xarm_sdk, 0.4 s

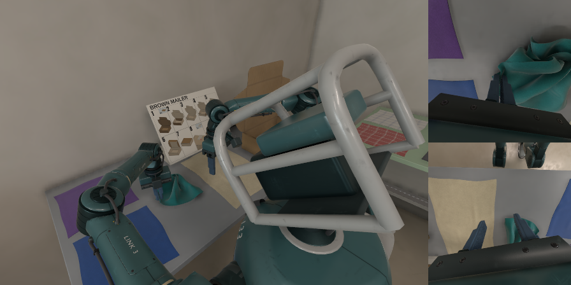R 408 -137 159, 0 0 -100, -25 97 0, 59. L 564 34 14, 0 0 -100, -32 -95 0, 5. Base. Camera -46 271 624, 65 -56 -52, -66 -75 -2
right.set_servo_cartesian([407.6, -136.7, 159.4, 180.0, -0.3, -165.5])
right.set_gripper_position(455)
left.set_servo_cartesian([563.7, 34.1, 13.5, 180.0, 0.2, -18.8])
left.set_gripper_position(36)
base.move(0.0, 0.0, 0.0)

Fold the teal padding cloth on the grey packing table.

right.set_servo_cartesian([407.8, -136.7, 159.3, 180.0, -0.3, -165.5])
left.set_servo_cartesian([563.7, 34.1, 11.5, 180.0, 0.2, -18.8])
left.set_gripper_position(0)
base.move(-0.1, -0.2, 0.0)
